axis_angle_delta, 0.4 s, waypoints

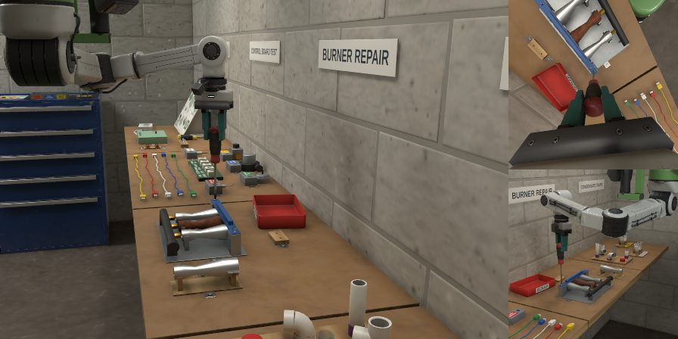R 722 237 242, 0 0 -100, -89 45 0, 31. Base. Camera 476 -1125 481, 25 94 -23, 97 -25 1

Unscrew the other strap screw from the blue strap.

position: -0.3 0.1 0.0; rotation: 0.00 0.00 -1.00 55.7; gripper: 0.0
base: 0.0 0.0 0.0
